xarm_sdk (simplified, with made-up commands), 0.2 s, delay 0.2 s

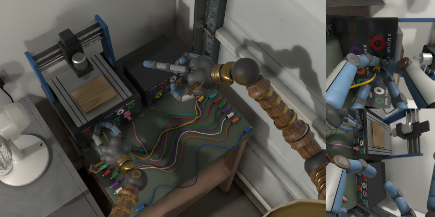R 778 -273 1190, 70 42 -58, 67 -68 32, 32, tips 0 -26 163, 146 0 158, 0 26 163, -145 0 159. L 902 -7 925, 99 -3 -16, 13 70 70, 11, tips 0 11 178, 20 2 177, -1 -20 178, -11 -3 179. Base. Camera 156 168 2301, 42 -27 -87, -58 -82 -3
right.set_servo_cartesian([777.6, -272.5, 1189.6, 151.3, -48.9, 67.0])
right.set_gripper_position(140)
right.move_thumb(0.0, -26.1, 162.7)
right.move_index(145.7, 0.1, 157.9)
right.move_middle(0.1, 25.7, 163.0)
right.move_ring(-144.6, 0.1, 158.9)
left.set_servo_cartesian([902.0, -6.5, 925.0, 103.0, 44.0, 97.5])
left.set_gripper_position(47)
left.move_thumb(0.0, 10.7, 177.8)
left.move_index(19.8, 2.0, 177.5)
left.move_middle(-0.7, -19.6, 178.0)
left.move_ring(-10.9, -3.3, 179.4)
base.move(0.0, 0.0, 0.0)

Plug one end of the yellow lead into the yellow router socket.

right.set_servo_cartesian([776.4, -251.2, 1153.2, 157.6, -43.5, 60.9])
right.set_gripper_position(93)
right.move_thumb(0.0, -21.1, 162.7)
right.move_index(145.9, 0.1, 157.8)
right.move_middle(0.1, 20.7, 163.0)
right.move_ring(-145.9, 0.1, 157.1)
left.set_servo_cartesian([876.4, -6.4, 934.8, 103.7, 44.2, 98.5])
left.set_gripper_position(114)
left.move_thumb(0.0, 19.4, 178.5)
left.move_index(25.4, 0.8, 177.8)
left.move_middle(0.3, -26.2, 178.8)
left.move_ring(-20.3, -1.2, 179.1)
base.move(0.3, 0.0, 0.0)
